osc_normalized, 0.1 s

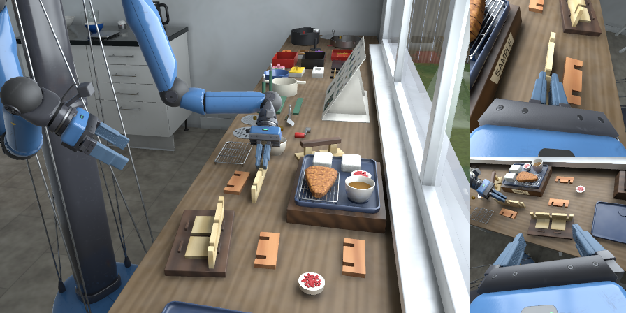R 488 -146 277, 44 63 -64, 82 -58 0, 94. L 483 329 58, 40 -67 -63, -86 -51 0, 11. Base. Camera 1272 -592 682, -63 64 -44, 72 69 -3

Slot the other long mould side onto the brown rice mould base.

[0.000, 0.000, 0.000, 0.000, 0.000, 0.000, -1.00, 0.000, 0.000, 0.037, 0.000, 0.000, 0.000, 0.87, 0.000, 0.000, 0.000]
